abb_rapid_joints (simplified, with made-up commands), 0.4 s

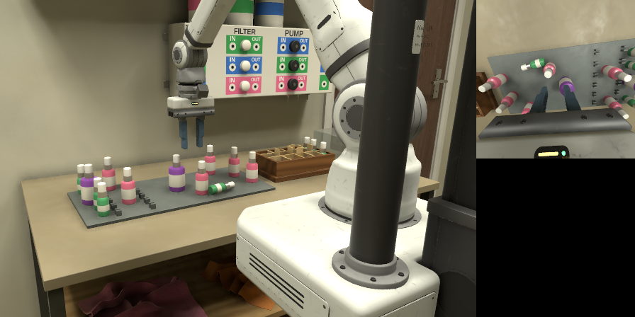R joints -11 31 106 -1 43 12, 567 95 143, 0 -1 -100, 1 100 -1, 32. Torso joints 496. Base. Camera -368 515 382, 83 -50 -26, -51 -86 2
MoveAbsJ [-10.8,30.6,106.3,-0.6,43.3,11.8], v10, fine, tool0;
g_MoveTo 31.7;
Set_torso [495.9];
Set_base [0.0,0.0,0.0];

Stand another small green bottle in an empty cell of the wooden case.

MoveAbsJ [-21.6,33.8,101.1,-0.1,45.3,22.1], v300, fine, tool0;
Set_base [-0.1,0.0,0.0];
